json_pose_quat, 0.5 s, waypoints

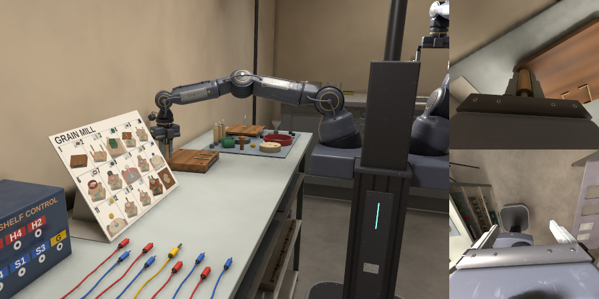R 403 -191 399, 0 0 -100, 0 -100 0, 110. L -145 795 57, 0 0 -100, 86 -50 0, 23. Base. Camera -1403 83 474, 90 33 -27, 35 -94 0
{"right": {"position": [0.403, -0.191, 0.399], "rotation": [0.001, -1.000, 0.001, 0.001], "gripper": 0.110}, "left": {"position": [-0.145, 0.795, 0.057], "rotation": [0.001, -0.867, -0.499, 0.002], "gripper": 0.023}, "base": [0.000, 0.000, 0.000]}

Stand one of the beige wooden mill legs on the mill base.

{"right": {"position": [0.402, -0.188, 0.400], "rotation": [0.000, -1.000, 0.001, 0.000]}, "left": {"position": [-0.146, 0.795, 0.056], "rotation": [-0.002, -0.866, -0.499, 0.002], "gripper": 0.033}, "base": [0.000, 0.000, -0.001]}
